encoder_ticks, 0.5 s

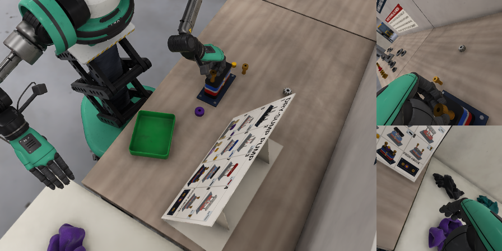R joints 17 72 33 107 75 -93 7, 462 -480 207, 0 0 -100, 100 0 0, 96, tips 15 -12 123, 21 106 124, 4 106 125, -13 107 122, -28 104 102. L joints 131 14 -116 90 92 -105 136, 536 96 135, 1 7 -100, -32 -94 -7, 16, tips 16 -31 124, 22 -61 125, 4 -63 126, -12 -56 122, -28 -58 110. Torso joints 177. Base. Camera 953 -508 997, -34 39 -86, 74 67 1
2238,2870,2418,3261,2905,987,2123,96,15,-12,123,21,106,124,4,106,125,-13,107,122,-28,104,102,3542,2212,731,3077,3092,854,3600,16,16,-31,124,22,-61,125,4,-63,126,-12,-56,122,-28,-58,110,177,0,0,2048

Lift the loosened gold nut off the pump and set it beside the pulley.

2239,2870,2418,3260,2906,987,2123,96,15,-12,123,21,106,124,4,106,125,-13,107,122,-28,104,102,3541,2156,701,2982,3177,811,3684,1,16,-43,120,21,-54,123,4,-57,123,-12,-56,122,-28,-58,110,177,0,0,2048
